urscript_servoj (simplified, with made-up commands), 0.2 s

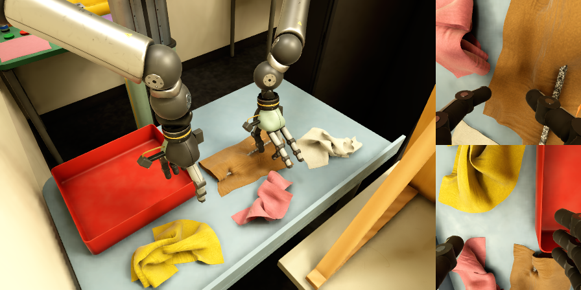R joints 74 38 -100 83 -64 -14 -47, 563 -237 141, 9 0 -100, -100 -1 -9, 95, tips 0 -57 145, 23 55 147, 0 55 147, -23 55 147. L joints 54 19 -86 73 -53 -35 129, 556 46 62, 24 -10 -97, -97 -3 -24, 36, tips 0 28 145, 23 -102 129, 0 -26 146, -23 -103 129. Torso joints 915. Base. Camera 974 -440 714, -58 41 -70, 60 80 -2
right: servoj([1.2846, 0.6602, -1.7533, 1.4505, -1.1184, -0.2458, -0.8226])
right: rq_move(63)
right: set_thumb([0.000, -0.057, 0.145])
right: set_index([0.023, 0.055, 0.147])
right: set_middle([0.000, 0.055, 0.147])
right: set_ring([-0.023, 0.055, 0.147])
left: servoj([0.9378, 0.3358, -1.5021, 1.2816, -0.9292, -0.6160, 2.2600])
left: rq_move(183)
left: set_thumb([0.000, 0.028, 0.145])
left: set_index([0.023, -0.102, 0.129])
left: set_middle([0.000, -0.026, 0.146])
left: set_ring([-0.023, -0.103, 0.129])
set_torso([0.915])
set_base([0.000, 0.000, 0.0000])

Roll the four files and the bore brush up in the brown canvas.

right: servoj([1.2846, 0.6595, -1.7534, 1.4493, -1.1184, -0.2454, -0.8230])
right: rq_move(62)
left: servoj([0.9533, 0.3174, -1.4802, 1.1967, -0.9906, -0.5589, 2.2458])
left: rq_move(194)
left: set_thumb([0.000, 0.025, 0.145])
left: set_middle([0.000, -0.023, 0.146])
left: set_ring([-0.023, -0.102, 0.129])
set_base([0.000, 0.000, 0.0004])
